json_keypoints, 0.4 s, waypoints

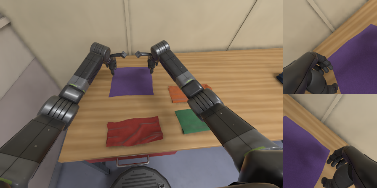R 689 -130 894, 1 0 -100, 100 0 1, 37, tips 15 21 124, 21 73 126, 4 73 125, -13 74 122, -28 76 109. L 698 104 894, 1 1 -100, -100 7 -1, 37, tips 15 -21 124, 21 -73 126, 4 -73 125, -13 -74 122, -27 -76 110. Base. Head -6 49. Camera 89 -8 1388, 63 -7 -77, -10 -99 0
{"right": {"points": [687.7, -130.6, 1013.9, 659.9, -130.6, 893.7, 717.2, -130.3, 894.1], "thumb": [15.2, 20.8, 124.4], "index": [21.0, 73.2, 125.6], "middle": [3.5, 73.2, 125.4], "ring": [-13.0, 73.7, 121.9], "little": [-27.9, 75.6, 109.5]}, "left": {"points": [697.4, 102.9, 1013.9, 669.8, 106.4, 893.7, 726.8, 102.1, 894.1], "thumb": [14.8, -21.0, 124.4], "index": [21.4, -73.1, 125.7], "middle": [4.0, -73.4, 125.2], "ring": [-13.0, -73.8, 122.0], "little": [-27.4, -75.7, 109.6]}, "base": [0.0, 0.0, 0.000], "head": [-0.100, 0.849]}

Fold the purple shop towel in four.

{"right": {"points": [687.1, -130.4, 1004.2, 659.8, -130.5, 883.9, 717.2, -130.2, 884.6], "thumb": [14.5, 21.6, 124.4], "index": [21.0, 72.5, 125.5], "middle": [3.6, 72.4, 125.3], "ring": [-12.9, 73.0, 121.8], "little": [-27.8, 75.0, 109.5]}, "left": {"points": [698.3, 103.6, 1004.3, 670.3, 107.0, 884.2, 727.3, 102.7, 884.4], "thumb": [14.9, -20.8, 124.4], "index": [21.4, -72.4, 125.7], "middle": [4.0, -72.7, 125.2], "ring": [-13.0, -73.1, 122.0], "little": [-27.4, -75.1, 109.6]}, "base": [-0.7, -0.1, 0.000]}
